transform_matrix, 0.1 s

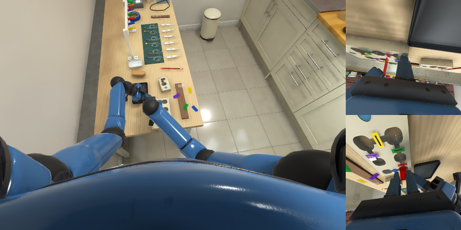R 510 103 84, 54 6 -84, -10 100 1, 19. L 569 124 48, 1 -70 -72, 100 2 0, 0. Camera 91 -1 821, 43 -1 -90, -1 -100 0
right matrix: -0.835 -0.097 0.541 0.510 -0.076 0.995 0.062 0.103 -0.545 0.011 -0.839 0.084; gripper: 0.019
left matrix: -0.014 1.000 0.015 0.569 0.718 0.020 -0.696 0.124 -0.696 0.001 -0.718 0.048; gripper: 0.000

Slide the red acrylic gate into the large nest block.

right matrix: -0.835 -0.096 0.541 0.510 -0.074 0.995 0.062 0.103 -0.545 0.012 -0.839 0.082; gripper: 0.013
left matrix: -0.014 1.000 0.010 0.569 0.719 0.017 -0.694 0.124 -0.694 -0.002 -0.720 0.047
